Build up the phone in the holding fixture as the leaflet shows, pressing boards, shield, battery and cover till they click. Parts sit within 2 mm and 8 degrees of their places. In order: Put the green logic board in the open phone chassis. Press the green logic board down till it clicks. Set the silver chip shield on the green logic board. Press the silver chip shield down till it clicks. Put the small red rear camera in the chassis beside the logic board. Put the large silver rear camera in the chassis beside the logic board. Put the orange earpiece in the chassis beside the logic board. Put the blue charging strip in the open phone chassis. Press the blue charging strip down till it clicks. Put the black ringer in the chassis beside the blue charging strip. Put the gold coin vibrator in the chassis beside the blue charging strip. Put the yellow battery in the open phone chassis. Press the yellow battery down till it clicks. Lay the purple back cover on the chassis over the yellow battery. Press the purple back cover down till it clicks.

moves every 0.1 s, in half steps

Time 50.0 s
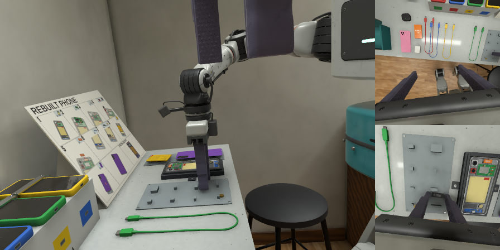C512 R502576417500600500513500599048e541488478 L509499307500600500482500598128e560446253

R499500499500500500485
hold
R500500500
hold
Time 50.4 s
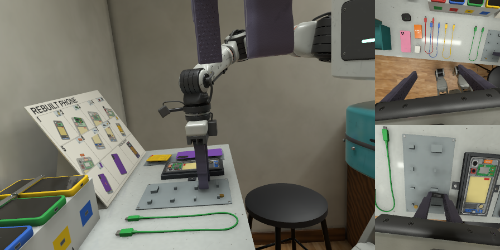C512 R501576417500600500513500599035e541488478 L509499307500600500482500598128e560446253

hold
hold
R500500500500500500497
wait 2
R500484500
R501470504
R507464521500498500500
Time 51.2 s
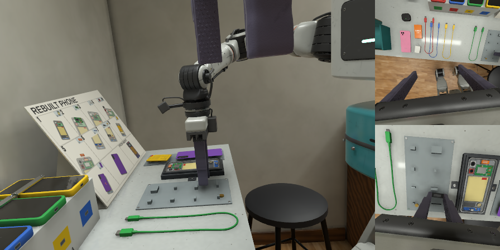C512 R501574417499600500513500599035e542487479 L509499307500600500482500598128e560446253

R512468544501496499500
R517476561501494499500
R521488571500494500500
R521498574500494500500
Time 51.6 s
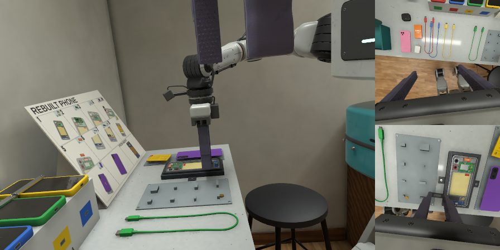C512 R505567430500600500509500600035e555490486 L509499307500600500482500598128e560446253

R520506570501494499500
R513510554501494499500
R508512534
R504508516
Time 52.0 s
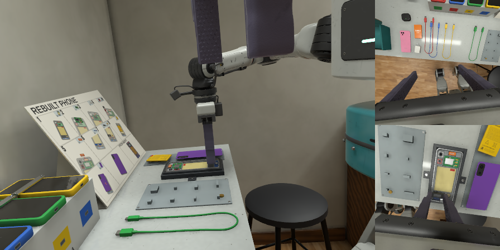C512 R508569442500600500505500600035e566494489 L510499307500600500482500598128e560446253

hold
hold
R501506499
R501512499
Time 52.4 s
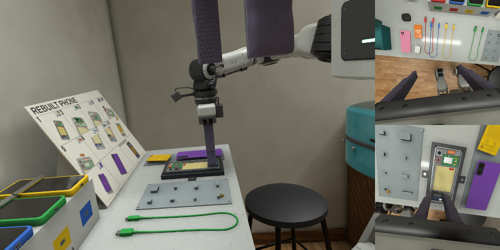C512 R509570442500600500505500600035e566494489 L509499307500600500482500598128e560446253

R499510499
R499508499500500500504
R500504500
hold
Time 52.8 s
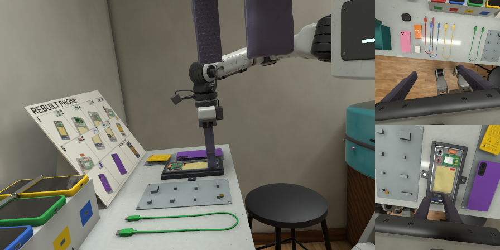C512 R508572442500600500505500600035e566494489 L509499307500600500482500598128e560446253

hold
hold
hold
hold
hold
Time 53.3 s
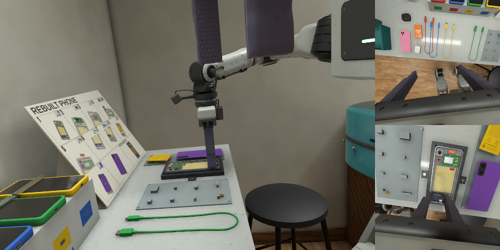C512 R508572442500600500505500600039e566494489 L509499307500600500482500598128e560446253

R500488500
R501474496500498500485
R503472472500490500500
R504476443500482500500
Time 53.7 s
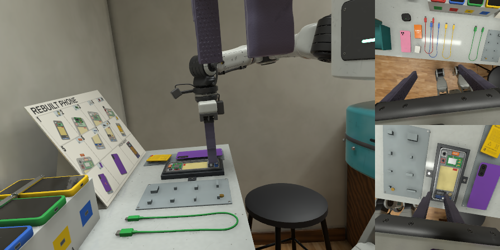C512 R509567440500600500502500600039e565493489 L510499307500600500482500598128e560446253

R504484418500474500500
R507492404500468500500e428466472
R509500397499468499500
R507504398499468501500
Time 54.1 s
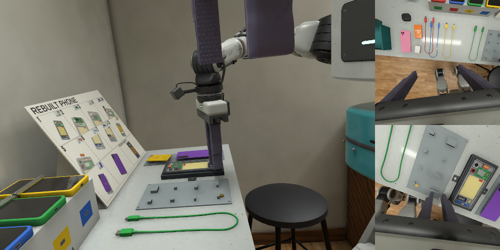C512 R510565417500600501477499597024e549487483 L510499307500600500482500598128e561447254

R510514407497468500500
R508520422499468499500
R505520445499474499500
R503518466497482500500
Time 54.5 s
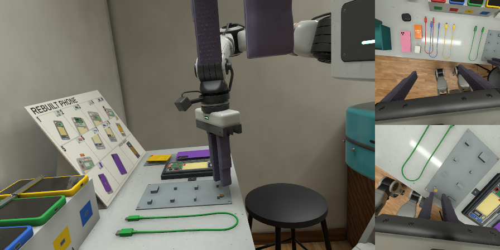C512 R512569402501600501457500590024e533483472 L509499307500600500482500598128e561446254

R500510486
R499502496499498501500
hold
hold
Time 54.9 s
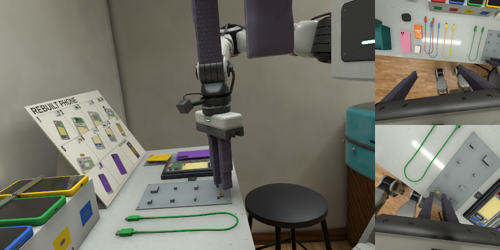C512 R512570401500600500455500589024e532484471 L509499307500600500482500598128e561446254

R500516500
R500528500
R500526500
R500518500
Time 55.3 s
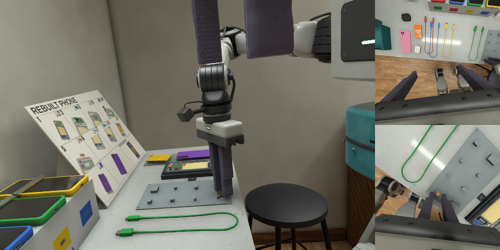C512 R512575401500600500455500589024e531485470 L509499307500600500482500598128e561446254

R499512501
R499506501
R500502500
hold
R500500500500500500485
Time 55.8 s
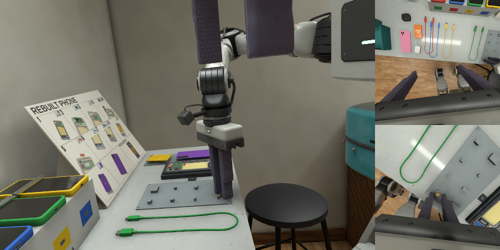C512 R512576401500600500455500589024e531486470 L509499307500600500482500598128e561446254

hold
hold
hold
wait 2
R501484499
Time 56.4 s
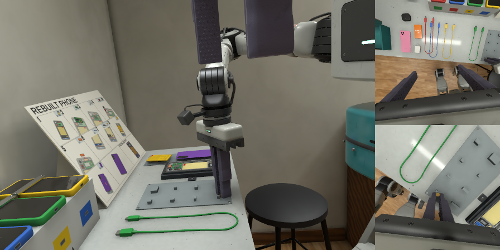C512 R512576401500600500455500589011e531486470 L509499307500600500482500598128e561446254

R500470503500504500500
R498466518500526500500e520484514
R497470537500552500500
R495476558500570500500
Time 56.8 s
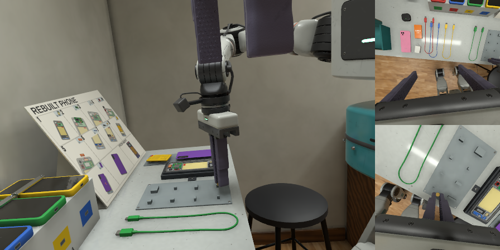C512 R512569405500600500474500596011e536484474 L509499307500600500482500598128e560446253

R495482572501582499500
R494488578501588499500
R494492578500588500500
R493494579500586500500
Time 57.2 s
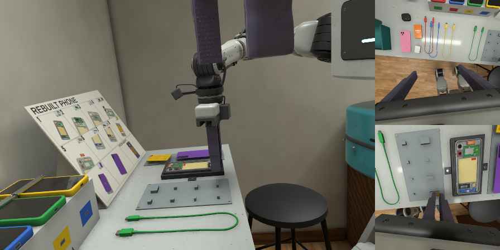C512 R511567419500600500530500595011e551488484 L509499307500600500482500598128e560446253

R493498579500586500500
R494504578501588499500
R493506576501588499500
R495510569503588500500
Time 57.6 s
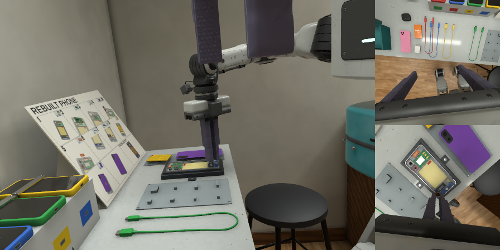C512 R509566436500600499583500556011e564493489 L510499307500600500482500598128e560446253

R496512559503584500500
R495512544501568501500
R497512525500548500500
R498506510500526500500
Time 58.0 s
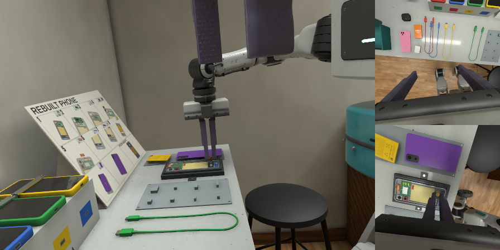C512 R508569448500600500600500498011e570495490 L510499307500600500482500598128e560446253

hold
R500500500
hold
R500502500
R500508500
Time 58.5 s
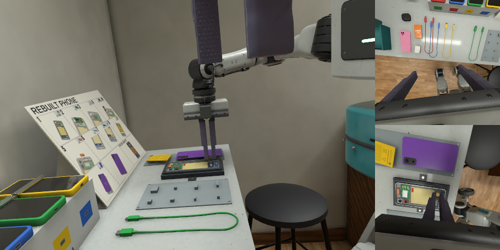C512 R508570449500600500600500495011e570495490 L509499307500600500482500598128e560446253

R500512500
R500512500
R500508500500500500505
hold
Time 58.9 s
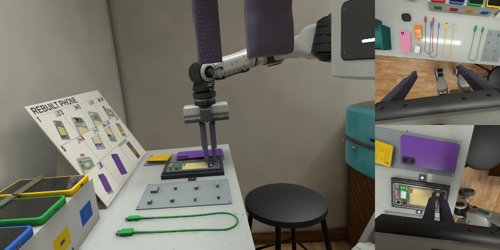C512 R508572449500600500600500495011e570495490 L509499307500600500482500598128e560446253

hold
hold
hold
hold
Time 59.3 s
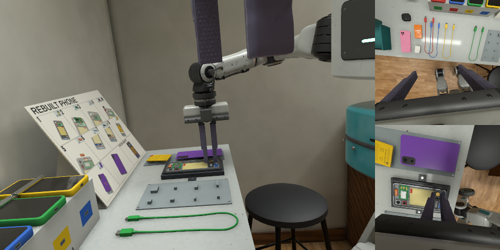C512 R508572449500600500600500495016e570495490 L509499307500600500482500598128e560446253

hold
hold
R500488500
R494474503500500500540
R471470516500502500540
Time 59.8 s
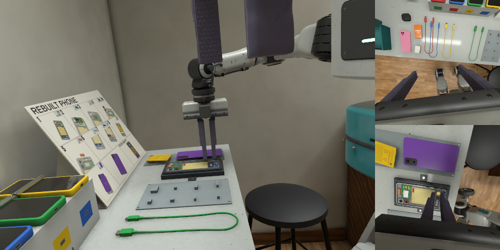C512 R507568450500600500600500495016e570495490 L510499307500600500482500598128e560446253

R443476536500506500540
R417484552500508500540
R401490562500508500540
R396496568500510500536
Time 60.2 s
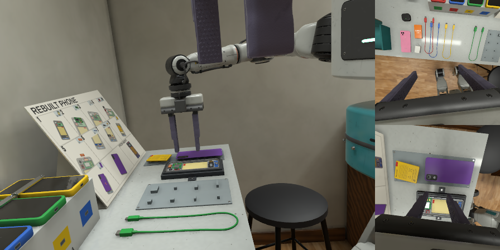C512 R490565459500600499599500489056e560492488 L510499307500600500482500598128e560446253

R396502568501510501500
R403508561501510501500
R416512554501508501500e429488461
R438514540503506503500
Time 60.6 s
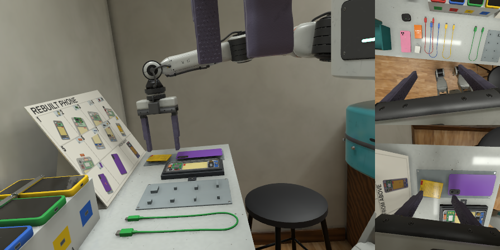C512 R468567474501600499598499482088e543489480 L509499307500600500482500598128e561446253

R461512526503506503500
R483510514
hold
R500500500
